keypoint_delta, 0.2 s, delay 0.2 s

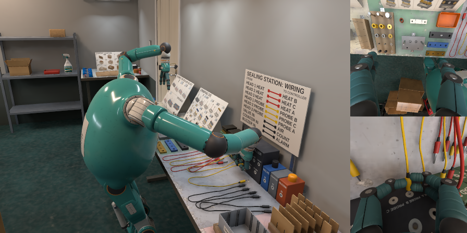R 337 694 1188, -9 91 41, -29 -42 86, 4, tips 0 -12 129, 12 10 130, -12 10 130. L -59 397 1692, 0 100 0, 31 0 -95, 126, tips 0 75 145, 12 -74 147, -12 -74 147. Base. Camera 733, 0 34 94, 100 -1 0

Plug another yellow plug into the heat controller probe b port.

R509499503499498504501502496t500515490i500487492m500488493 L500500500 B500500500
